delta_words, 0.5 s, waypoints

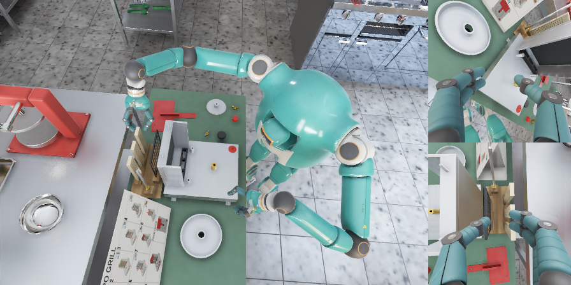R -261 838 521, -6 90 -42, -100 -5 4, 32, tips 0 -25 145, 12 24 146, -12 24 146. L 133 952 253, -60 77 21, -46 -55 70, 50, tips 0 34 146, 12 -33 147, -12 -33 147. Base. Camera 1174, 5 88 48, 100 -5 0

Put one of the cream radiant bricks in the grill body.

R left 44 down 83 near 2 tipaway 0 open 1t500500500i500500500m500500500 L right 0 open 1t500500500i500499500m500499500 B500500500
